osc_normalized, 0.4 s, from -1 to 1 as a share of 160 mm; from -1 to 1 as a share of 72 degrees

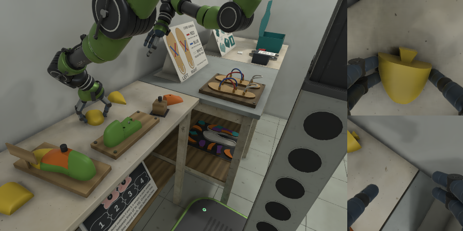R 620 -231 1022, 47 19 -86, 68 -71 21, 70, tips 0 -44 146, 12 43 147, -12 43 147. L 583 146 838, 12 -6 -99, -47 -88 0, 60, tips 0 38 145, 12 -40 147, -12 -38 146. Base. Camera -56 574 1312, 45 -71 -54, -83 -56 5

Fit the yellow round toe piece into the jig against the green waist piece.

[0.000, 0.000, 0.000, 0.000, 0.000, 0.000, -0.11, 0.000, 0.000, 0.000, 0.000, 0.000, 0.000, 0.000, 0.000, 0.000, -0.001, 0.000, 0.089, 0.002, -0.006, -0.014, 0.30, 0.000, -0.052, -0.019, 0.000, 0.063, -0.015, 0.000, 0.060, -0.016, 0.000, 0.000, 0.000]
